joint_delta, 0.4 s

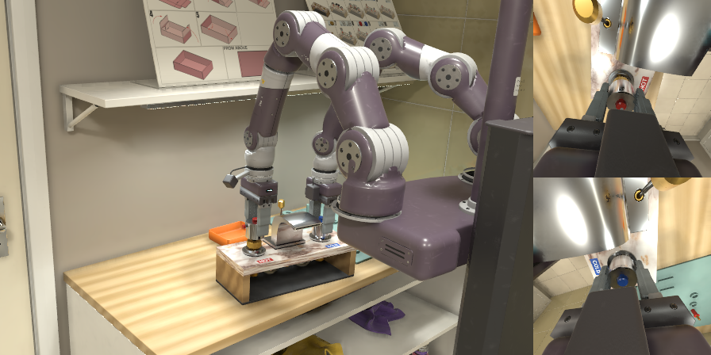R joints -27 42 19 99 -1 20 -59, 409 -13 133, 0 0 -100, 100 -6 0, 46. L joints -1 31 25 104 0 20 -93, 420 185 163, 0 0 -100, -100 7 0, 46. Torso joints 860. Base. Camera -652 937 686, 78 -56 -29, -58 -82 4

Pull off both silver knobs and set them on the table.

R499450489526501535500490 L500478491510500523500490 B500500500
